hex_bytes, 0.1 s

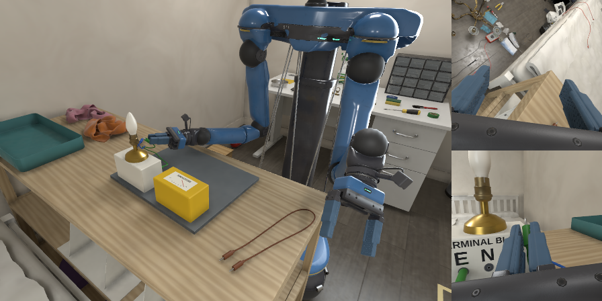R -274 467 906, -81 -21 -55, -52 -18 83, 12. L 255 416 375, -34 62 -71, -90 -44 6, 94. Base. Camera 590, 1 49 87, 100 -2 0

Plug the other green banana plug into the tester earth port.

82473A7AA7F37B37EFFFF800800800800800800000800800800
